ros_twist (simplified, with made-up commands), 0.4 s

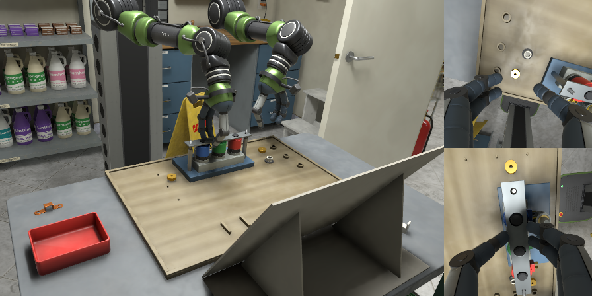R 613 -27 108, -6 -8 -100, -100 0 6, 23, tips 0 -20 145, 12 20 146, -12 20 147. L 603 168 123, -1 4 -100, 16 -99 -4, 45, tips 0 31 145, 12 -31 147, -12 -31 147. Base. Camera 1354 -480 523, -74 49 -45, 52 85 7

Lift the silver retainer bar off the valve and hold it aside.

right_twist: {linear: {x: 0.001, y: 0.001, z: 0.016}, angular: {x: 0.00, y: 0.00, z: 0.00}}
right_gripper: {position: 0.008}
right_thumb: {thumb_x: 0.000, thumb_y: 0.007, thumb_z: -0.003}
right_index: {index_x: 0.000, index_y: -0.006, index_z: -0.003}
right_middle: {middle_x: 0.000, middle_y: -0.005, middle_z: -0.003}
left_twist: {linear: {x: 0.000, y: 0.000, z: 0.000}, angular: {x: 0.00, y: 0.00, z: 0.00}}
left_gripper: {position: 0.045}
left_thumb: {thumb_x: 0.000, thumb_y: 0.000, thumb_z: 0.000}
left_index: {index_x: 0.000, index_y: 0.000, index_z: 0.000}
left_middle: {middle_x: 0.000, middle_y: 0.000, middle_z: 0.000}
cmd_vel: {linear: {x: 0.000, y: 0.000}, angular: {z: 0.000}}
